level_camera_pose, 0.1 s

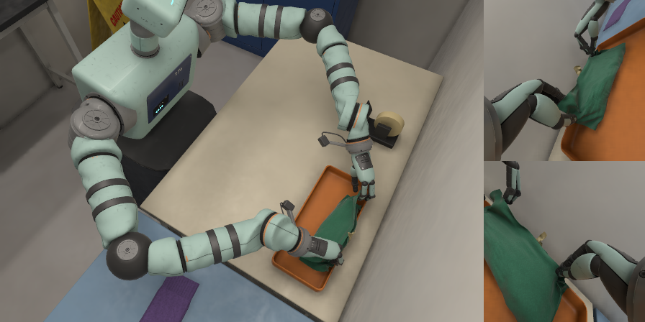R 211 832 243, 37 93 1, 88 -34 -34, 0, tips 9 40 104, 15 39 104, 1 42 107. L 299 820 406, 8 97 -25, -30 26 92, 16, tips 13 -25 105, 18 -53 105, 4 -54 105. Base. Camera 883, -1 85 52, 100 1 0
R553708311537593501588466466000t500500500i500500500m500500500 L575705351508597475470526592016t500500500i500500500m500500500 B500500500

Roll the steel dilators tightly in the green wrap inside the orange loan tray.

Rt505513495i501491496m503491495 L575701354510596475466527590016t500501500
